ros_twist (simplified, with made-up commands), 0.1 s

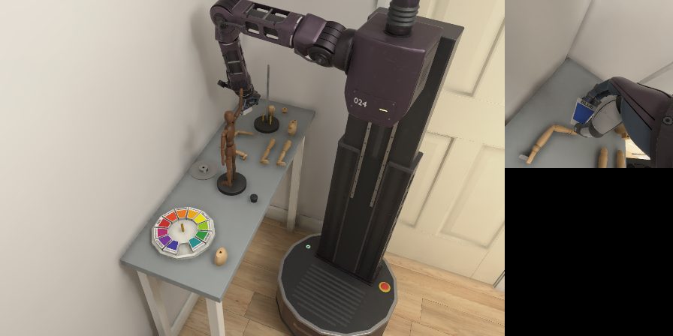R -50 -520 116, 5 -11 -99, -99 -10 -4, 37, tips 13 12 104, 20 62 105, 5 61 106, -8 34 51, -18 33 46. Base. Camera 1014 234 1042, -60 -41 -69, -56 83 0

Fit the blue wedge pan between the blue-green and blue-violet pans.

twist: {linear: {x: 0.021, y: 0.194, z: 0.051}, angular: {x: 0.09, y: -0.30, z: -0.70}}
gripper: {position: 0.023}
thumb: {thumb_x: 0.000, thumb_y: 0.000, thumb_z: 0.000}
index: {index_x: 0.000, index_y: 0.000, index_z: 0.000}
middle: {middle_x: 0.000, middle_y: 0.000, middle_z: 0.000}
ring: {ring_x: 0.000, ring_y: 0.000, ring_z: 0.000}
little: {little_x: 0.000, little_y: 0.000, little_z: 0.000}
cmd_vel: {linear: {x: 0.000, y: 0.000}, angular: {z: 0.00}}
